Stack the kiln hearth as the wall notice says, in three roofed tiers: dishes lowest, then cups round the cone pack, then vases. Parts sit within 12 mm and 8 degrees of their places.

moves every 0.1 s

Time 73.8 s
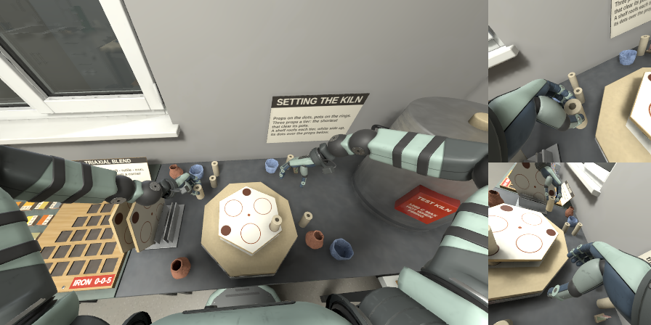C550 R545630339483593468421507561066t512500605i518579605m503578606r490579602e603552283 L455637332549587501504499400025t513480604i518443605m503441605r490448603e407539280 E496549

R529515554505529495500 L526471468500536500500
R528515554506530495500 L527476468500536500500
R527515554506529495500 L527478469500536499500
R527515554506529495500 L527480468500536499500
R526515553506529495500 L527484467500536500500
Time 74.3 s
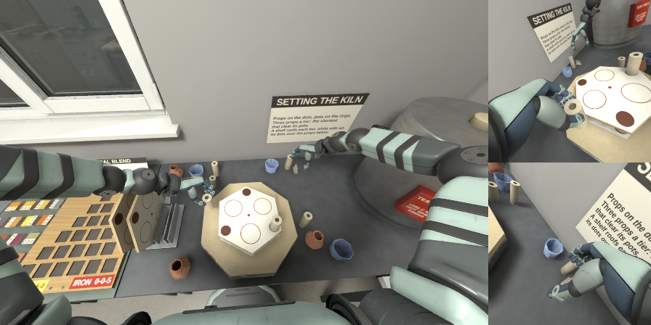C550 R561639369480597487465505593066t512500605i518579605m503578606r490579602e599558290 L469626314540587470441499419025t513480604i518443605m503441605r490448603e407531273 E496549

R523518548505527496500 L528489467500536500500
R520523541504523496500 L528495468499535500500
R513532528503516497500 L525500471499531500500
R506538516503509498500 L520504476500526500500
R502533506 L513511483500517499500
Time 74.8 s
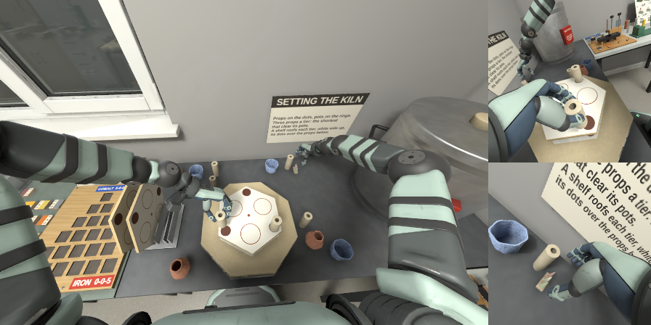C550 R569655385483599498495501600066t512500605i518579605m503578606r490579602e589570300 L481625299517587453407499463025t513480604i518443605m503441605r490448603e418530279 E496549

R500523501501501500500 L507517489500509500500
R498511499 L503516495500504500500
L500511498
L499506499
hold
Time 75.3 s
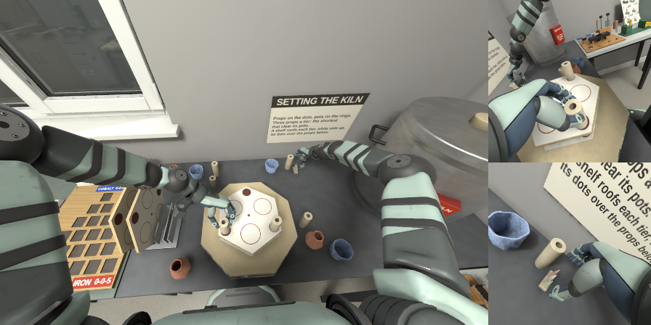C550 R569660386483598499496501600066t512500605i518579605m503578606r490579602e587575301 L482631297515586452405499469025t513480604i518443605m503441605r490448603e422534285 E496549

hold
R500499498
R500501498t500501500i499498500m500499500r500499500 Lt501489498i499507498m501504499
R499510498500501500500t500504500i499495500m500495500r500496500 L500501498500500499500t500496500i500503500m500501500
R498521498t500508500i500492500m500492500r500492500 L501503498501500498500t500501500i500499500m500499500
R497527498500501500500t500510500i500490500m500490500r500490500 L501502499r500499500
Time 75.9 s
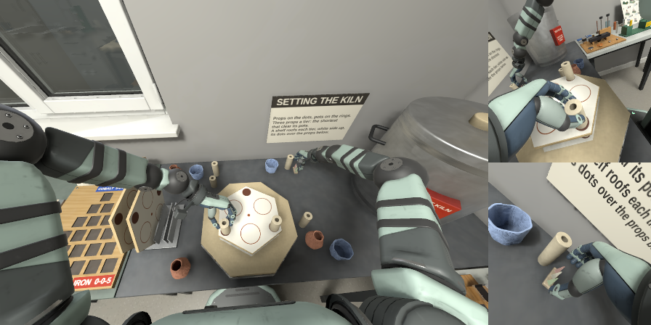C550 R569666385483598499497501600054t513505605i518572605m503572606r490573602e586578302 L483632297516587453405501469028t512481605i518442606m503440605r490448603e422535286 E496549

R497526498500501500500t500511500i500489500m500489500r500489500 Li500499500m500499500r500498500
R498520498500501500500t500510500i500495500m500494500r500493500 L500497499t500501500i500499500m500499500
R499514498500501500500t500503500i500495500m500495499r500495500 L499493498t500503500i500497500m500497500r500496500
R500508498t500503500i500497500r500496500 L499481499t500507500i500492500m500494500r500492500
R500505497i500498500r500495500 L498472501t500509500i500490500m500491500r500490500
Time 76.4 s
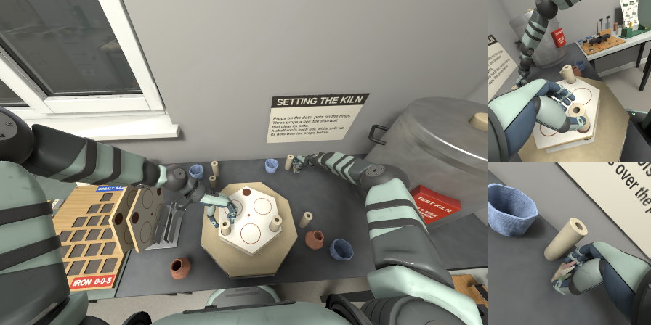C550 R569674386482598499498500600037t513514605i517563605m503564605r490563603e584585303 L483627297516587453405501468038t512486604i518436606m503436605r490441603e421533284 E496549

R500505497t500507499i500497499m500497499r500495500 L495475508501499501500t500511500i500489500m500489500r500487500
L490485517503497502500t500511500i500489500m500488500r500486500
Rt500507499i500496500m500496500r500497500 L483500531505494504500t500512500i499489500m500488500r500485500
R500503498i500497500 L476512541506492505500t501512500i499489499m500489500r500485499
R500492498 L472520547507491505500t501511499i500491499m500489500r500486499
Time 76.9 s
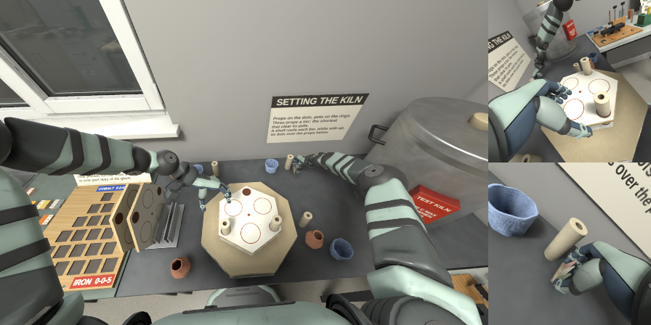C550 R569674386482598499498501600034t513515604i518561605m503564606r490558602e583585304 L474625313515591461409498460073t513504605i517418606m503418605r489419602e419530281 E496549

R500477498e509484497 L471522550508491505500t500510498i500490498m500489499r500487499
R500456498t500506499i500497500m500495499r500498500 L470522550508490506500t500509497i500490497m500490498r500490498
R498441496500499500500t500507499i500497500m500494499r500497500 L471520549509490506500m500494498r500494498
R492441489500495500500t500505500 L470520549509490506500
R484453480500489500500t500504500i500499500 L470521549509490506500
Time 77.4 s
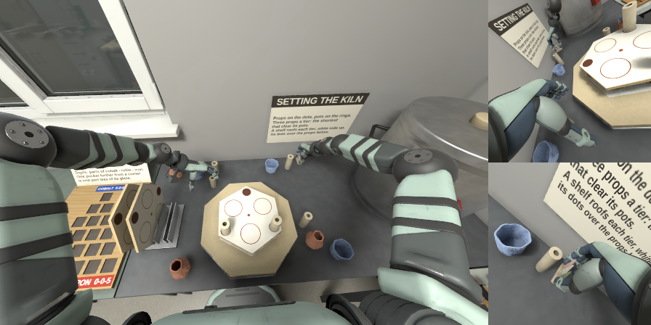C550 R566649383483598498493501600029t513518604i518558605m503562606r490555602e590568299 L459637341511597477418496443081t513514602i518407602m503407604r489407600e418541288 E496549

R473467468500481500500t499503500m501495499 L470522551509490506500
R464478459499475500500t499503500i500501500m501496499e515481484 L471522551509490505500
R460485453499472500500t499502500 L472522550508491505500
R457487450500470500500t500502499m500497499 L472523549508491506500
R457488450500469500500t500501499 L476524541508492505500
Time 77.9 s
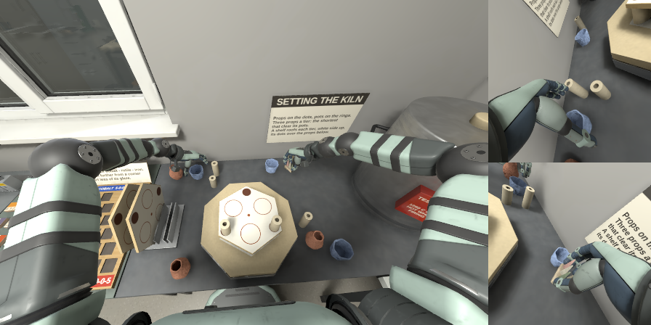C550 R546639359486599490447501585031t513517605i518559605m503562606r490555602e598557290 L443650368503600493429497430081t513514601i518407602m503406603r489407600e419559297 E496549

R457488450499469500500 L481524533507493504500
R457488450499470500500t500501500i500501500 L487520523505495503500
R456488450499470501500 L492515514503497502500
R456490450500469501500 L496507506
R456493450500469500500e483492510
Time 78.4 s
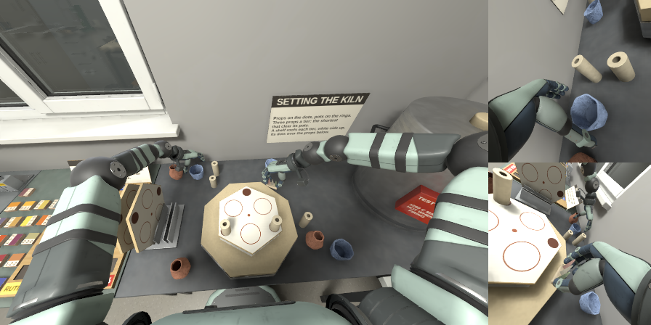C550 R523633333493598484409500542032t513516605i518560605m503561606r490555602e595549289 L438658378499600499433499425081t513514601i518407602m503406603r489407600e422574300 E496549

R456497449499469500500
R458501451499470500500
R463506457500474500500 L500500498
R471511465500480500500
R482515478500487501500
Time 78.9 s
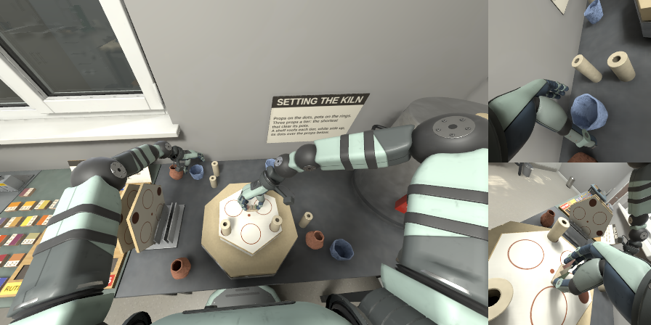C550 R505637311501598482400501497032t513516605i518560605m503561606r490555602e582547297 L438658378499600499433499425081t513514601i518407602m503406603r489407600e422575300 E496549

R492518489500494501500
R498516496
R500511498500500500500
R501505499
hold
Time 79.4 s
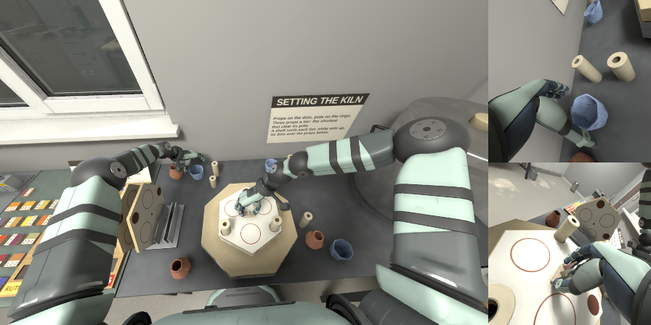C550 R503642310501598482400500493033t513515605i518560605m503560605r490555602e578551300 L438658378499600499433499425081t513514601i518407602m503406603r489407600e422575300 E496549

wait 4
L501499499
L502499499
hold
hold
hold
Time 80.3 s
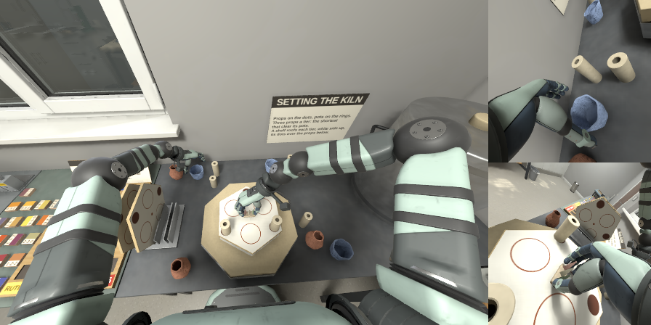C550 R503642310501598482400499493033t513515605i518560605m504560605r490555602e578551300 L438658379499600499433499425081t513514601i518407602m503406603r489407600e422575300 E496549

R501504501495500499500
R500504502491500498500
R500505503490501498500
R501505502491501498500
R501505501494501498500
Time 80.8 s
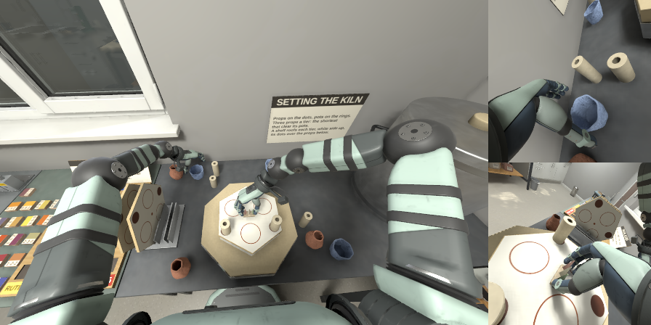C550 R503642310502595470400500493033t514513605i518560605m504559604r490555602e576553302 L438658379499600499433499425081t513514601i518407602m503406603r489407600e422575301 E496549

R501505501496501498500t499506499i500499500
R502505500t499507499i500498500m499501502
R502505500499500499500t499509499
hold
Rt499508499
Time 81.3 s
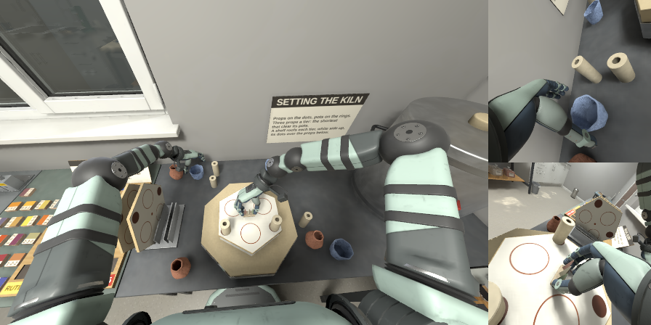C550 R502642311502594467400499493032t514514605i518558605m504558604r490555602e575554303 L438658379499600499433499425081t513514601i518407602m503406603r489407600e422575301 E496549

R502506500t499505500 L500501499t500497501i500503501m501502501r500501501
R502509500500502498500t500502500m500500501 L500509499t500494503i500506503m501506502r500505502
R502512501t500499500m500501500 L500517499t500491503i500509503m500509502r500508502
Ri500501500r500501500 L500519500500499500500t500489502i500510502m500511501r500510501
Rt499500500i500502500r500502500 L500516500t500490501i500509501m500511500r500511500
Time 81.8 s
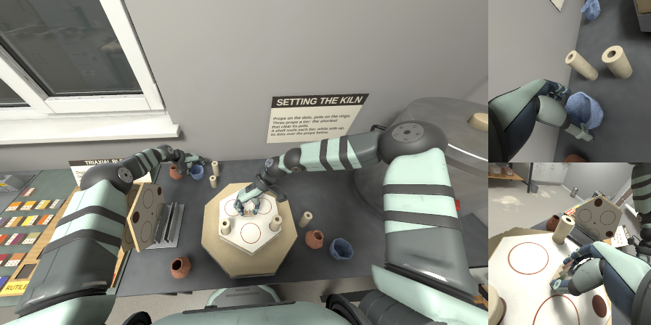C550 R502643311502595467400500494034t517512604i518558605m504559603r490555602e575554304 L438664379499600499434499425078t513507604i517416605m503415605r489414602e423581301 E496549

R503506499t497499500m500502501 L500510500t500490500i500509500m500511500r500511500
R504501498t496497500i500504500m500503500r500504500 Lt500497501i500509500m500510500r500511500
R503488497t494493500i500509500m500508501r500508500 L501500498t500507499i500499500m500505500r500505500
R502474499t494488500i500512500m499514501r500514500e509489492 Lt500504499i500499500m500499500r500503500
R502464502501502501500t497489500i500513500m499514501r500514500 Lt500495501i500502500m500499500
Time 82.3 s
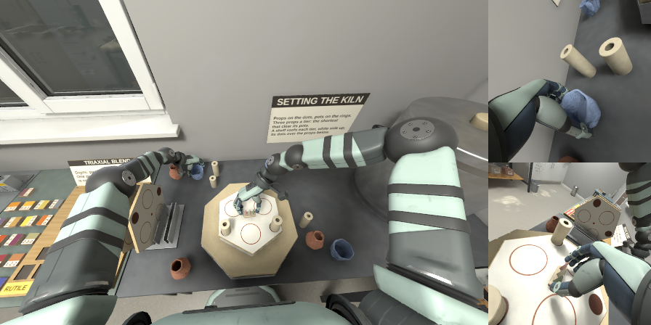C550 R503638311503594467400502494049t513506604i518568605m504568605r490564603e577551301 L438667378499600499434499425068t513505605i517423606m503426605r490427602e423582300 E496549

R503465505501504500500t499490500i500512500m499512501r500515500 L500497498t500485502i500510500m500503500r500502500
R508480515502508499500t501491500i500512500m500510500r500515499 L501487497t500485501m500505499r500503500
R513498526503513498500t501491499i500511499m500510500r500512499 L504475494500501500500i500508500
R519511539504519497500t501491497i500511498m500511499r500513499 L511462487500503500500i500509500m500505499
R523519547505523496500t500491496i500509497m500510498r500511498 L519455477500506500500t500490500i500510500m500506500r500502500
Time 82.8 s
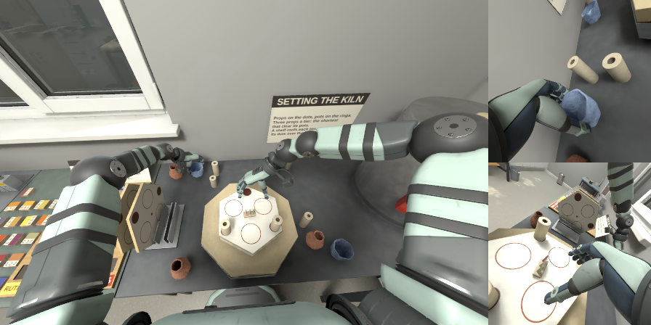C550 R508631322500596471401504514081t513491604i518587605m503586605r489586602e582547297 L440657376500600499433499426059t513497606i518426605m503427605r490430602e422570300 E496549

R524522550506525496500t500494497 L526455469500508500500
R525523551507526496500t500497499 L530459463500509500500e503449486
R524522551507526496500 L534468458500510500500e505456485
R524522551507526496500 L537475455499511500500t501488501i499508500e509463485
R523523551507525496500 L538479454499511500500
